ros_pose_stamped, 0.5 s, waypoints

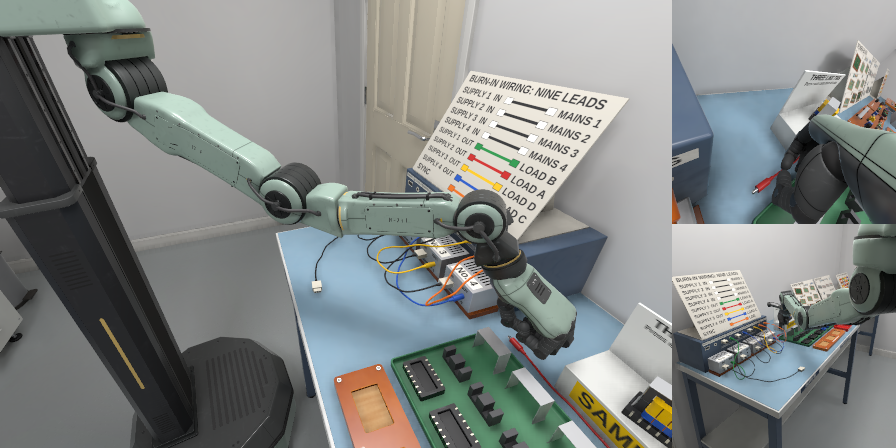R 642 -607 51, 9 10 -99, 37 -93 -6, 0, tips 23 45 129, 25 67 131, 8 52 89, -13 48 80. Base. Camera 188 -832 547, 32 78 -53, 91 -40 -4
pose: {position: {x: 0.6424, y: -0.6069, z: 0.0508}, orientation: {x: -0.980, y: -0.188, z: -0.052, w: 0.039}}
gripper: {position: 0.0000}
thumb: {thumb_x: 0.0228, thumb_y: 0.0452, thumb_z: 0.1287}
index: {index_x: 0.0250, index_y: 0.0671, index_z: 0.1305}
middle: {middle_x: 0.0083, middle_y: 0.0521, middle_z: 0.0893}
ring: {ring_x: -0.0134, ring_y: 0.0483, ring_z: 0.0795}
base: {forward: 0.0000, left: 0.0000, turn_left: 0.000}

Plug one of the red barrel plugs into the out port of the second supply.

pose: {position: {x: 0.6424, y: -0.6070, z: 0.0360}, orientation: {x: -0.980, y: -0.188, z: -0.052, w: 0.039}}
thumb: {thumb_x: 0.0227, thumb_y: 0.0459, thumb_z: 0.1280}
index: {index_x: 0.0249, index_y: 0.0673, index_z: 0.1306}
middle: {middle_x: 0.0083, middle_y: 0.0520, middle_z: 0.0886}
ring: {ring_x: -0.0134, ring_y: 0.0480, ring_z: 0.0791}
